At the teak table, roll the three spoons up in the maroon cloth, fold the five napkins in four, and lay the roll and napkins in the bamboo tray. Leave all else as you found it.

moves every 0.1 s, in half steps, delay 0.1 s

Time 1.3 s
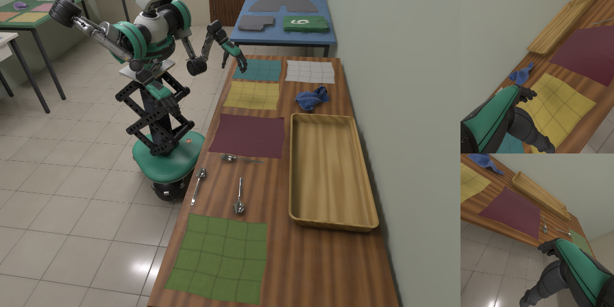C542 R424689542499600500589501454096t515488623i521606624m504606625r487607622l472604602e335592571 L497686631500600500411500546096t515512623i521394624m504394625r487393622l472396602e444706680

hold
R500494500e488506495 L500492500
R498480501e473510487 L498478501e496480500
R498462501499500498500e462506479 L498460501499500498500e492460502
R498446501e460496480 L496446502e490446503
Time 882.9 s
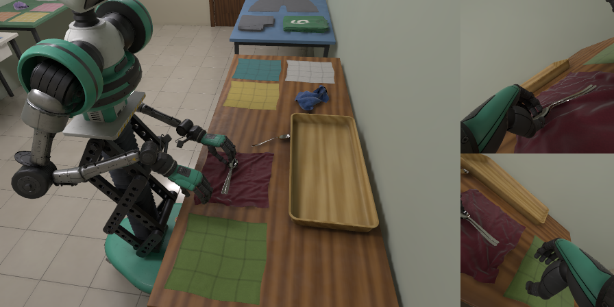C542 R466695421509600499599491485050t515514624i521579625m504579625r487580622l472581610e355657407 L490717485548583473420554525012t516465623i521438625m505440624r487435623l472437610e376663539

L500498500t499502501i500499501m500498501l500499500
L500494500i500499500
L498488501503500501500t500502500i500498500m499498500r500499500l500499500
L498484501504500503500
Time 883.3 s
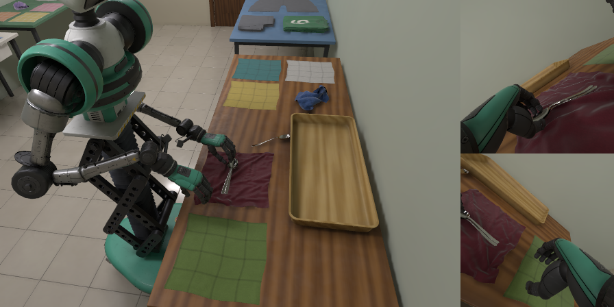C542 R466695421509600499599491485050t515514624i521579625m504579625r487580622l472581610e355657407 L490716485548583473420554526017t515469625i521438625m504437625r487437622l472435610e376663539

L496480502504500503500t500502500i500498500r500498500l500498500
L498478501504500503500m500499500e492498502
L498478501505500504500t500502500i500498500m500499500e496498505
L499482503t500501500i500499500r500499500e497500504
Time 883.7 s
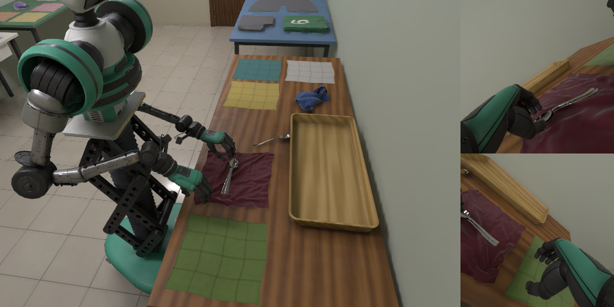C542 R466695421509600499599491485050t515514624i521579625m504579625r487580622l472581610e355657407 L489712486546585475419552527020t515471625i521436625m504436625r487435622l472433610e374662539

L502484504504500503500t500501500i500499500m500499500l500499500e500500504
L505490506504500503500e505502506
L514490509504500503500m500499500r500499500e515506512
L522494516502502504500e525508521
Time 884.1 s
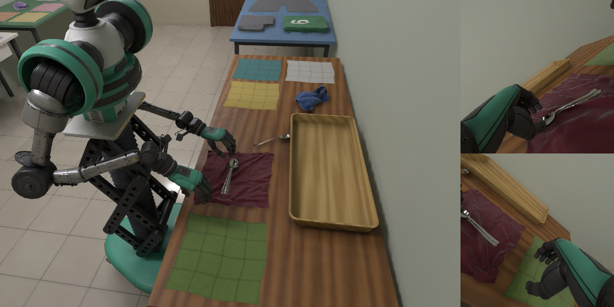C542 R466695421509600499598491485050t515514624i521579625m504579625r487580622l472581610e355657407 L490710487544587477418549528022t515472624i521435625m504435625r487434622l472432610e374662540

L532494522505504504500t500501500i500499500l500499500e536512531
L542492528505504504500e545512539
L548492531504504503500m500499500
L553492536504504503500
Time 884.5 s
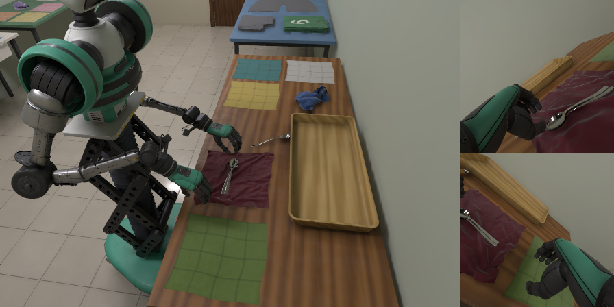C542 R466695421509600499598491485050t515514624i521579625m504579625r487580622l472581610e355657407 L497708491541589479417546531024t515472624i521434625m504434625r487433622l472431610e381664546

L557494540505506504500t500501500r500499500e572504564
L562494542505506504500
L567494546504508503500i500499500l500499500
L570494547504508503500
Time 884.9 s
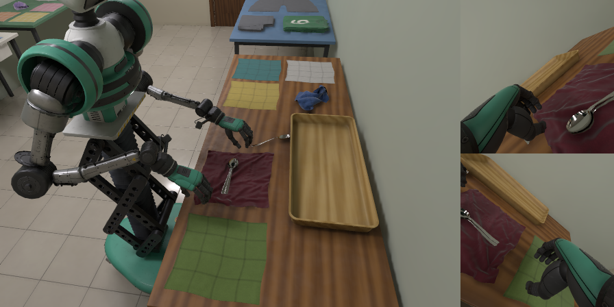C542 R466695421509600499598491485050t515514624i521579625m504579625r487580622l472581610e355657407 L508708499538590480417543536025t515473624i521434625m504433625r487433622l472431610e394665557

L571494549504508503500m500499500
L571494546503508505500
L572494548503508505500t500501500r500499500l500499500
L572492548504508503500
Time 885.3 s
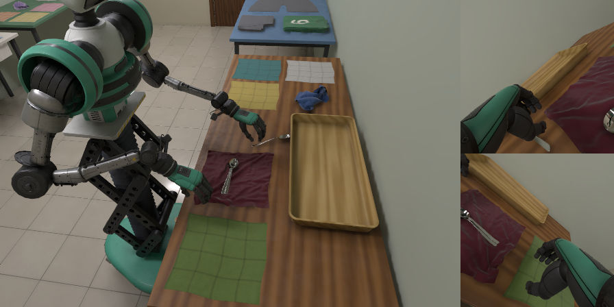C542 R466695421509600499598491485050t515514624i521579625m504579625r487580622l472581610e355657407 L522707509534592480418540542026t515473624i521433625m504433625r487432622l472430610e411661570

L570494547504506503500i500499500
L567494546504506503500
L563496544504506503500m500499500
L560496541501506502500
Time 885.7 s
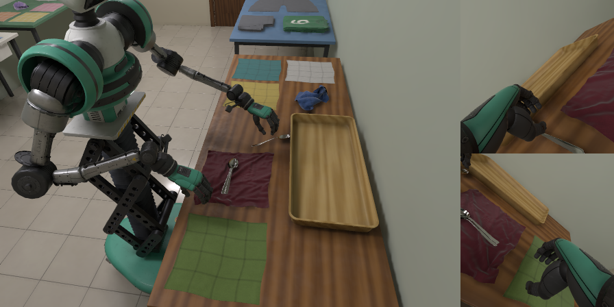C542 R466695421509600499598491485050t515514624i521579625m504579625r487580622l472581610e355657407 L536706518532593481420537547027t515474624i521432625m504432625r487432622l472430610e428652578

L553496538501506502500t500501500r500499500l500499500
L550496535501506502500
L543496530501504502500i500499500
L535496524501504502500
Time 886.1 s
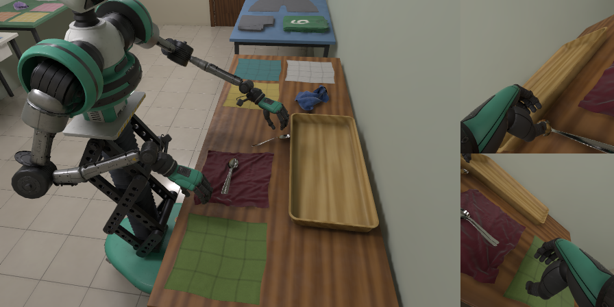C542 R466695421509600499598491485050t515514624i521579625m504579625r487580622l472581610e355657407 L547706526530594480421535551028t514475624i521432625m504431625r487431622l472429610e440642581

L524498517t501501500m500499500
L517498511
L510500506
hold
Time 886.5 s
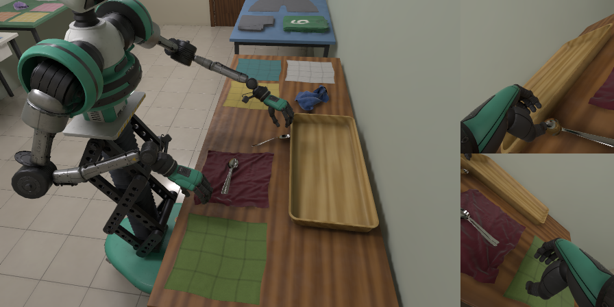C542 R466695421509600499599491485050t515514624i521579625m504579625r487580622l472581610e355657407 L551705529529594480422535552030t515476624i521431625m504431625r487431622l472429610e445641578

hold
hold
Lt504498500i500496501m500499500
Lt527487498i501477500m500488503r500494501l500498500
Lt547466486i503454493m500457502r499473501l497489499
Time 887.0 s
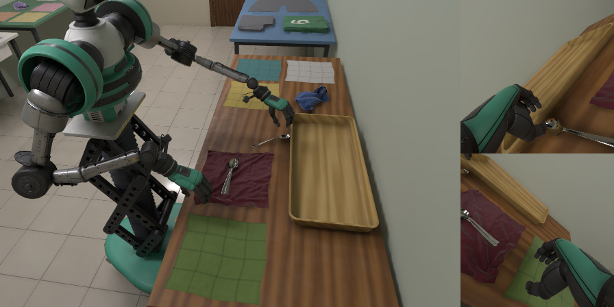C542 R466695421509600499599491485050t515514624i521579625m504579625r487580622l472581610e355657407 L552705529529594480422535552031t516476624i521430626m504430625r487431622l472429610e445641578

Lt547448469i505436475m500439492r497454496l493475495
Lt523439457i504451474m501437479r496442483l490459484
Lt495449460i503475482r497452476l492464481
Li501493493l495474482
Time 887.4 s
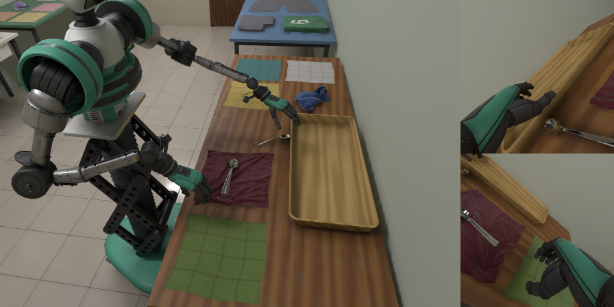C542 R466695421509600499599491485050t515514624i521579625m504579625r487580622l472581610e355657407 L552705529529594480422535552043t571427597i525367608m503370621r484385619l465404605e445641578

Lt491490492i499502502m500497497r499490491
Lt497505505i494521517m499523513r500506505l499497497
Lt495521512i490553527m499569514r502545520l502521514
Lt485535513i493580521m501596480r505588502l510562512
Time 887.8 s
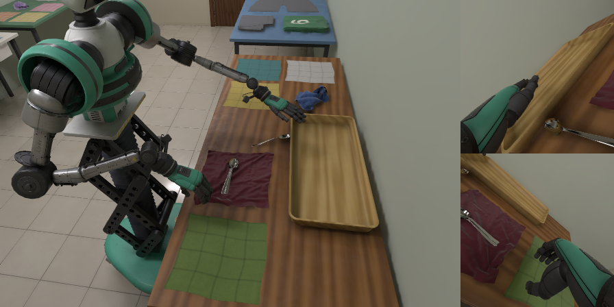C542 R466695421509600499599491485050t515514624i521579625m504579625r487580622l472581610e355657407 L552705529529594480422535552023t558399576i524365606m504358612r483360602l460379587e445641578

Lt472544503i497570507m503577455r507589464l516578483
Lt471539497i501541498m502536454r506555447l514559461
Lt480524494i500511498r503516461
Lt489513496i500502499m500501492
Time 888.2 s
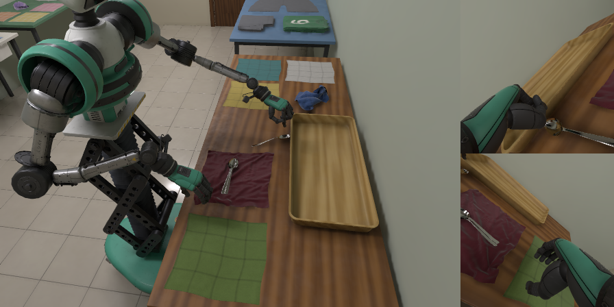C542 R466695421509600499599491485050t515514624i521579625m504579625r487580622l472581610e355657407 L552705529529594480422535552000t533443586i517449625m506456582r490458581l474459579e445641578

Lt493505495i500501500m500500497l501501494
L500500500501498502500i500503499r500500499l500500496
L500502500501494502500l500499497
L501504497502488504500t499500499l500499498
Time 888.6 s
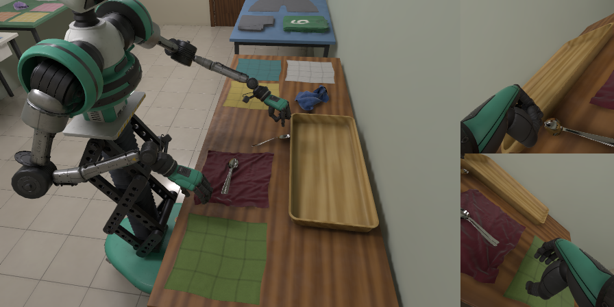C542 R466695421509600499599491485050t515514624i521579625m504579625r487580622l472581610e355657407 L552705529528594481421534551000t522456581i517452625m506457574r490460567l478462562e445641578

L498508496502482504500
L500508496502476504500
L499512494503470505500
L502514495503466505500
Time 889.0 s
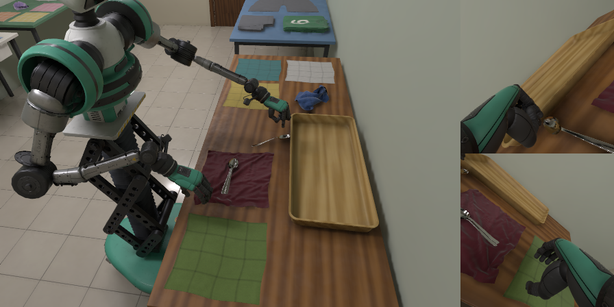C542 R466695421509600499599491485050t515514624i521579625m504579625r487580622l472581610e355657407 L552707529528595485415532543000t521456581i517452625m506457574r490459566l478461560e444642578

L501514497503466505500
L502516499503466505500
L502516499503470505500
L501518497505474504500
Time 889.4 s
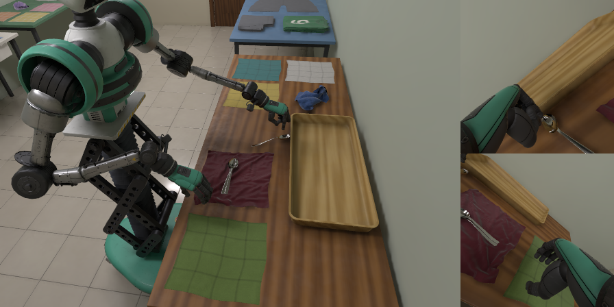C542 R466695421509600499599491485050t515514624i521579625m504579625r487580622l472581610e355657407 L552709529527596492407528523000t521456581i517452625m506457574r490459566l478461560e440651569

L499518498504482503500
L499518498501490502500
L500516500501496502500
L502516499
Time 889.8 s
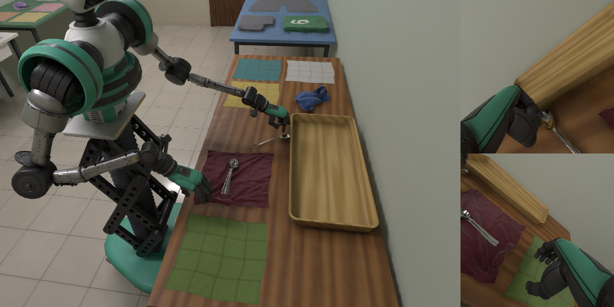C542 R466695421509600499599491485050t515514624i521579625m504579625r487580622l472581610e355657407 L552713528525597497404526510000t521456581i517452625m506457574r490459566l478461560e438655562

L502518499
L500520500
L500520500
L500518500
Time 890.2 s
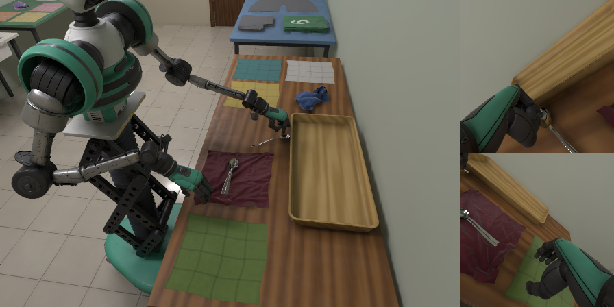C542 R466695421509600499599491485050t515514624i521579625m504579625r487580622l472581610e355657407 L552717528525597498404525510000t521456581i517452625m506457574r490459566l478461560e439655560

L500516500
L500514500
L500508500
L500504500
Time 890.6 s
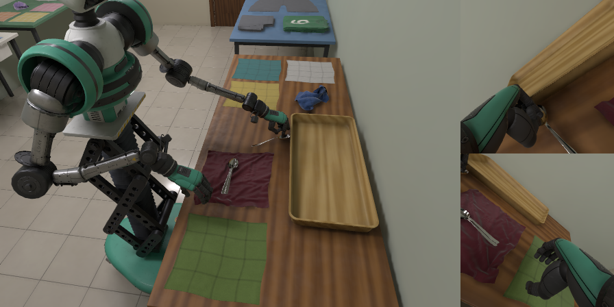C542 R466695421509600499599491485050t515514624i521579625m504579625r487580622l472581610e355657407 L552720528525597498404525510000t521456581i517452625m506457574r490459566l478461560e440655559

L500502500
Li500501500
Li500500501
hold
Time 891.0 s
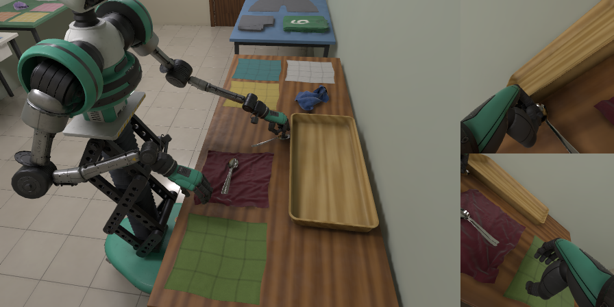C542 R466695421509600499599491485050t515514624i521579625m504579625r487580622l472581610e355657407 L552721528525597498404525510000t521456581i517452625m506457574r490459566l478461560e440655558

hold
Li499497501
Li500500501
hold
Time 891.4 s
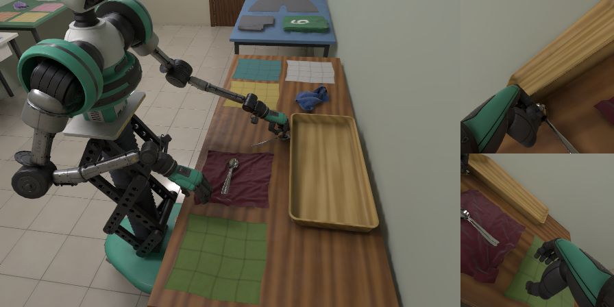C542 R466695421509600499599491485050t515514624i521579625m504579625r487580622l472581610e355657407 L552721528525597498404525510000t521456581i517451624m506457574r490459566l478461560e440655558

hold
hold
hold
L498500501
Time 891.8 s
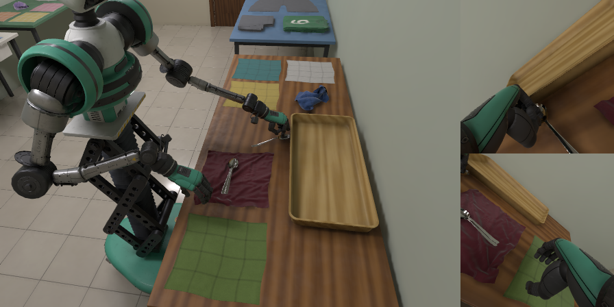C542 R466695421509600499599491485050t515514624i521579625m504579625r487580622l472581610e355657407 L552721528525597498404525510000t521456580i518453624m506457574r490459566l478461560e440655558

hold
L496502502
L495502503
L493502504
L492502506
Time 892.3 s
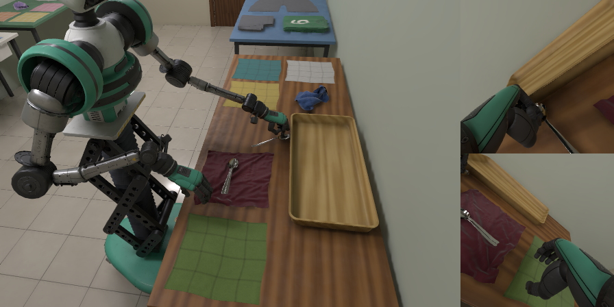C542 R466695421509600499599491485050t515514624i521579625m504579625r487580622l472581610e355657407 L552721529525597498404525510000t521456580i518453624m506457574r490459566l478461560e439656559

L492502506
L492502506i499498500
L490502507
L489500510
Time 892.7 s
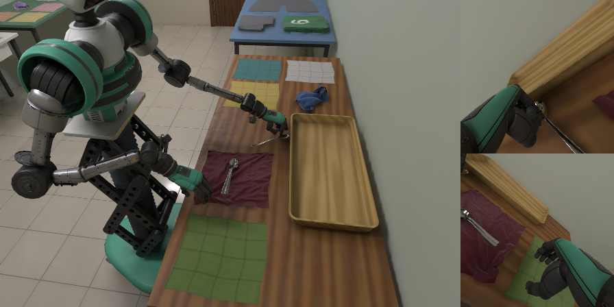C542 R466695421509600499599491485050t515514624i521579625m504579625r487580622l472581610e355657407 L550721530525597498404525510000t521456580i517453624m506457574r490459566l478461560e438656560

L487500514i499497501
L487500514
L485500515i499496501
L483500516i499498500
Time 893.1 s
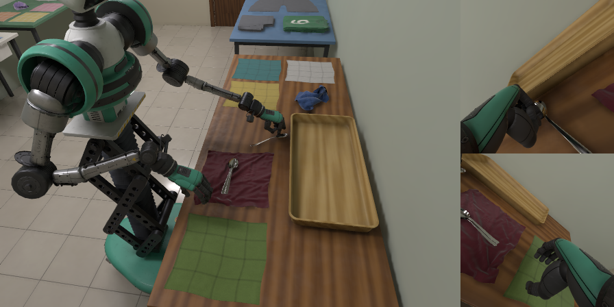C542 R466695421509600499599491485050t515514624i521579625m504579625r487580622l472581610e355657407 L548721532525597498404525510000t521456580i517452625m506457574r490459566l478461560e435656562

L482500518
L482500521
L482500521i499496501
L479500520
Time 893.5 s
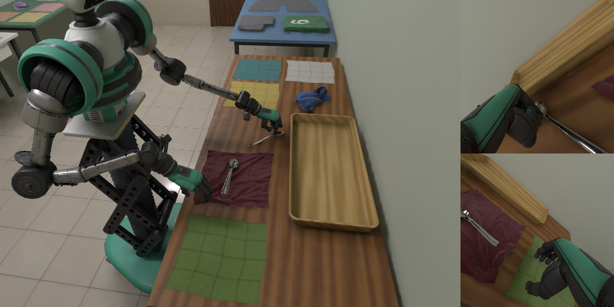C542 R466695421509600499599491485050t515514624i521579625m504579625r487580622l472581610e355657407 L544721536525597498404525510000t521456580i517453624m506457574r490459566l478461560e432657566

L479500520
L480500522i499496501
L479500525i499496501
L478500523i499495501
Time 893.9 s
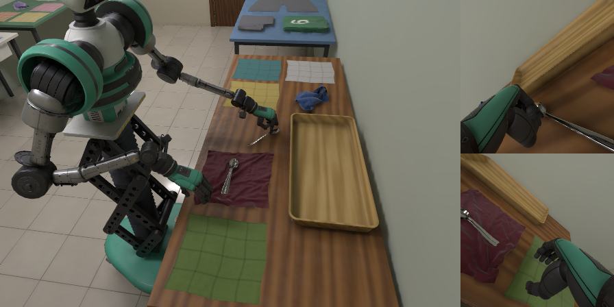C542 R466695421509600499599491485050t515514624i521579625m504579625r487580622l472581610e355657407 L540721540525597498404525510000t521456580i517452624m506457574r490459566l478461560e428656570

L478500523
L478500523
L478500523
L480500522
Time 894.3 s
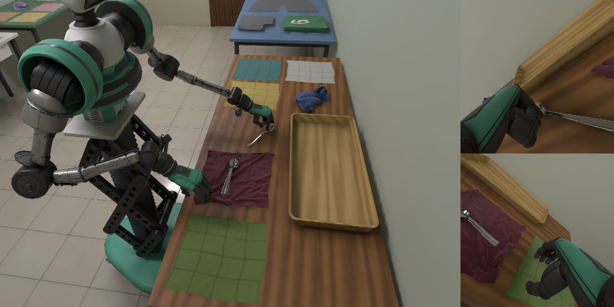C542 R466695421509600499599491485050t515514624i521579625m504579625r487580622l472581610e355657407 L536721544525597498404525510000t521456580i517452625m506457574r490459566l478461560e423655575

L482500521
L480500522i500498501
L482498521
L481500519i500499500
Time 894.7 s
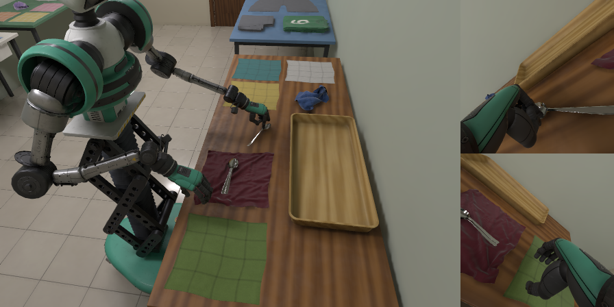C542 R466695421509600499599491485050t515514624i521579625m504579625r487580622l472581610e355657407 L532721549525597498404525510000t521456580i517451625m506457574r490459566l478461560e420654578

L482500518i500502499
L482502518i500502500
L486500516i500503499
L488500515i500501500
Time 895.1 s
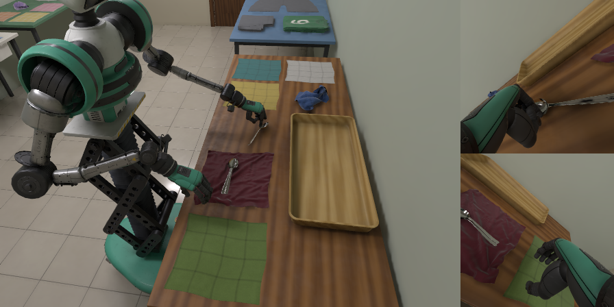C542 R466695421509600499599491485050t515514624i521579625m504579625r487580622l472581610e355657407 L528721552525597498404525510000t521456580i517451625m506457574r490459566l478461560e416653582

L489498513
L489498513
L491500509
L493500508
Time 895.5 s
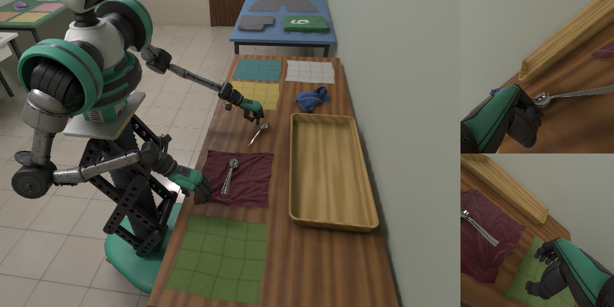C542 R466695421509600499599491485050t515514624i521579625m504579625r487580622l472581610e355657407 L525721555525597498404525510000t521456580i517452624m506457574r490459566l478461560e414652584

hold
L496500502
L498500501
hold
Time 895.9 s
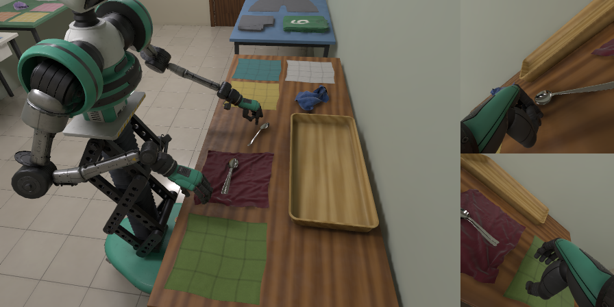C542 R466695421509600499599491485050t515514624i521579625m504579625r487580622l472581610e355657407 L524721556525597498404525510000t521456580i517452625m506457574r490459566l478461560e413651585

hold
L500498500
hold
L500496500
L502492499
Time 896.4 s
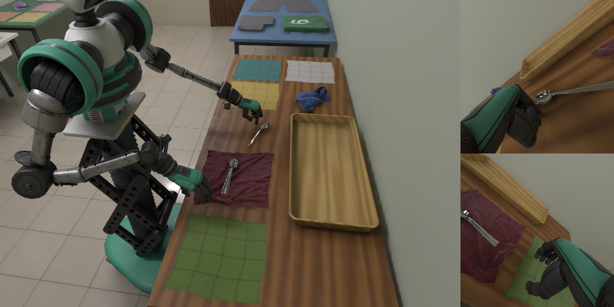C542 R466695421509600499599491485050t515514624i521579625m504579625r487580622l472581610e355657407 L524721556525597498404525510000t521456580i517452625m506457574r490459566l478461560e413651585

L504486498501502502500e508486516
L505478497501504502500
L505476497502506504500
L505474497500508504500
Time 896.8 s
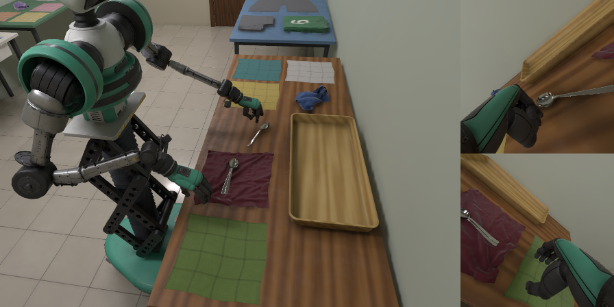C542 R466695421509600499599491485050t515514624i521579625m504579625r487580622l472581610e355657407 L525718556524597498404524512000t521456580i517452625m506457574r490459566l478461560e415649587

L509478495501510506500
L512478494501514506500
L517482489502520508500
L523482488503526510500
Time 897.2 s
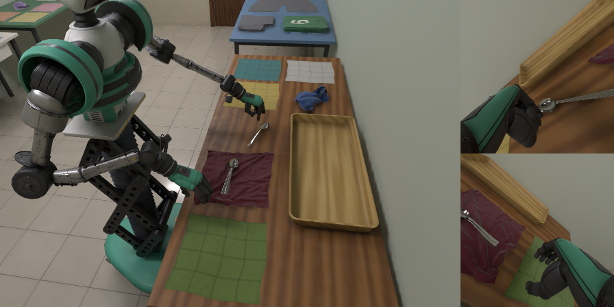C542 R466695421509600499598491485050t515514624i521579625m504579625r487580622l472581610e355657407 L526714555520598497404520520000t521456580i517452625m506457574r490459566l478461560e419644591

L528484488504530512500
L529484487504534512500
L529484487504534512500
L529484487503530510500
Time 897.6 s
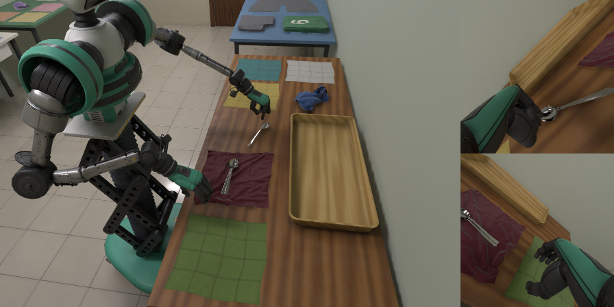C542 R466695421509600499598491485050t515514624i521579625m504579625r487580622l472581610e355657407 L532711552512599497409512540000t521456580i517452625m506457574r490459566l478461560e431635594

L522488486502526508500
L517492489501520506500
L510494493500512504500
hold
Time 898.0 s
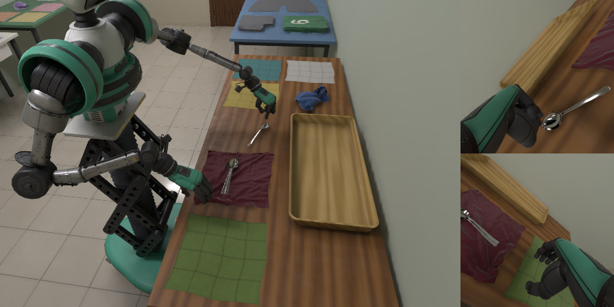C542 R466695421509600499599491485050t515514624i521579625m504579625r487580622l472581610e355657407 L536709550506600497417507555000t521456580i517452625m506457574r490459566l478461560e438633591

hold
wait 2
L500500500t500500508i499491502m500500504r500501501
Lt498508529i499472504m500499520r500502513l500502505
Lt496532543i500457503m498471544r498491538l500500526
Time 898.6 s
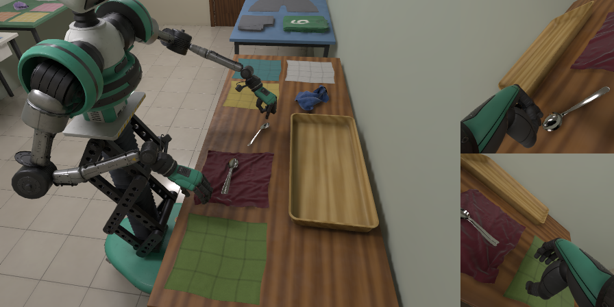C542 R466695421509600499599491485050t515514624i521579625m504579625r487580622l472581610e355657407 L536709550505600497417506556000t521456582i517451625m506457575r490460567l478461560e439633590

Lt495551534i502454499m498445545r497454553l497475546
Lt496546516i504468497m499446529r496438541l493445541
Lt498529500i504480495m500462508r499448518l494436516
Lt499512498m500483500r501470500l498460498
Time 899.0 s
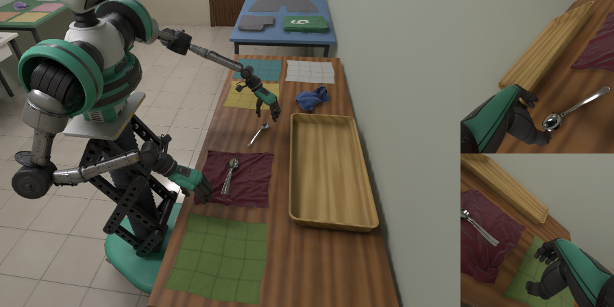C542 R466695421509600499599491485050t515514624i521579625m504579625r487580622l472581610e355657407 L536709550505600496417506555077t516500625i518406627m504411625r487424622l475440606e439633590

Lr501487498l500481493
hold
hold
Lt500498500i500498499m500502500r500503500l500501501
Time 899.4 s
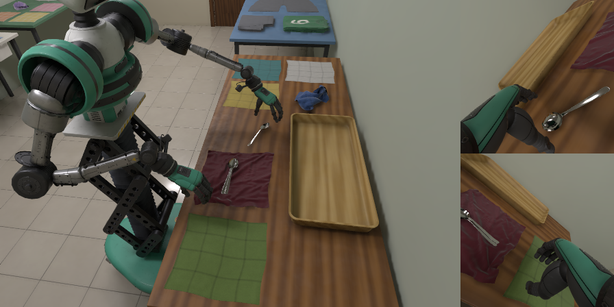C542 R466695421509600499599491485050t515514624i521579625m504579625r487580622l472581610e355657407 L536709550505600496417506555096t515512623i521399626m504394625r488393622l472396602e439633590

Lr500503500
L498500501t500496501i501500500m500503500r500503500
L498502501t500494501i501497499m500501500r500503500l500502501
L497502499t500489502i501500500m500502500r500506500l500504502
L497502499t500496500i500499499m500505500r500505500
